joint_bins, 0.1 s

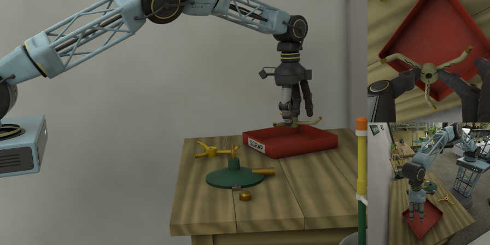R joints 3 61 29 54 -26 70 -26, 933 150 104, -1 0 -100, 67 75 -1, 29, tips 0 -27 175, 30 95 176, 0 25 177, -30 95 176. Torso joints 474. Camera 308 -1335 466, 18 96 -22, 98 -20 -8

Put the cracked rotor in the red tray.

129 127 129 134 126 124 121 24 128 128 128 128 128 128 128 128 128 128 128 128 128
